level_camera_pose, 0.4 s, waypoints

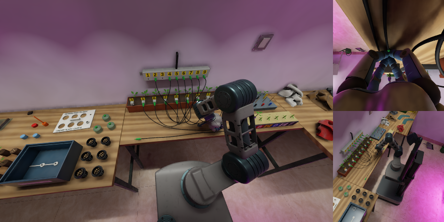R 386 695 435, 63 78 6, 47 -44 76, 0, tips 0 -11 160, 15 0 160, 0 7 158, -10 0 158. Base. Head -8 50. Camera 724, 0 77 64, 100 0 0
R596674359563578506547456576000t500500500i500500500m500500500r500500500 B500500500 E500500

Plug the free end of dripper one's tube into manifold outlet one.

R596666359563578507546456577000t500528482i463500474m500469477r533500476
